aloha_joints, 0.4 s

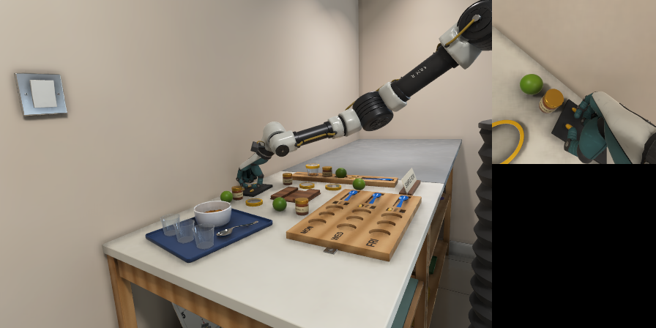R joints 12 53 51 25 -50 49, 354 -758 19, 0 0 -100, 39 -92 0, 9, tips 17 30 106, 18 65 107, 6 43 74, -9 40 66, -22 39 59. Torso joints 392. Base. Camera 937 151 316, -52 -83 -18, -84 54 -7
[0.209, 0.921, 0.899, 0.439, -0.866, 0.861, 0.09, 0.017, 0.030, 0.106, 0.018, 0.065, 0.107, 0.006, 0.043, 0.074, -0.009, 0.040, 0.066, -0.022, 0.039, 0.059, 0.392, 0.000, 0.000, 0.000]

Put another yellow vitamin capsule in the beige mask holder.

[0.216, 0.911, 0.883, 0.427, -0.854, 0.860, 0.09, 0.017, 0.031, 0.106, 0.017, 0.065, 0.107, 0.006, 0.043, 0.073, -0.009, 0.041, 0.066, -0.021, 0.039, 0.059, 0.392, 0.000, 0.000, 0.000]
